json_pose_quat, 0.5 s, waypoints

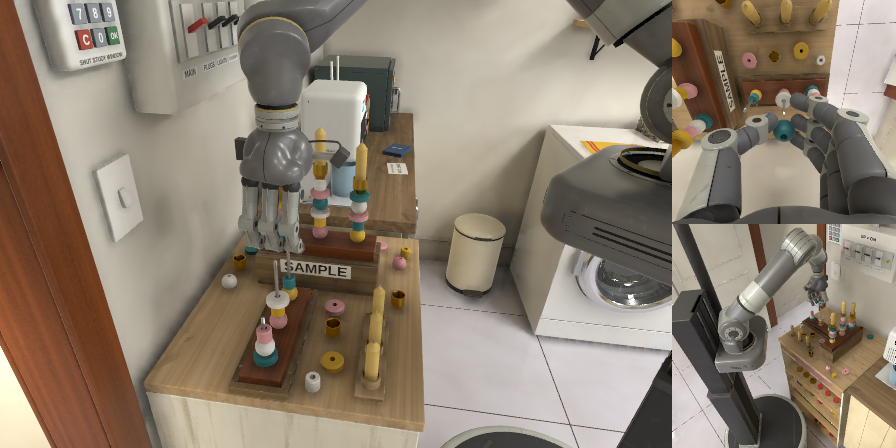R 440 405 224, 0 0 -100, -57 82 0, 16, tips 0 -20 175, 30 16 177, 0 20 178, -30 20 178. Base. Camera -44 728 564, 65 -59 -48, -66 -75 2
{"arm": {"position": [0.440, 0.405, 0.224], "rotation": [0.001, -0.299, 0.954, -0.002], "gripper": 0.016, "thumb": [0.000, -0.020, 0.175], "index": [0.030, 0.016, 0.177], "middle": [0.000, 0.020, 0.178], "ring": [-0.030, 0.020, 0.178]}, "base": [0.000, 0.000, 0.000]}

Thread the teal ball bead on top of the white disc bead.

{"arm": {"position": [0.439, 0.404, 0.198], "rotation": [0.005, -0.298, 0.954, -0.011], "gripper": 0.002, "thumb": [0.000, -0.014, 0.173], "middle": [0.000, 0.015, 0.177], "ring": [-0.030, 0.014, 0.176]}}
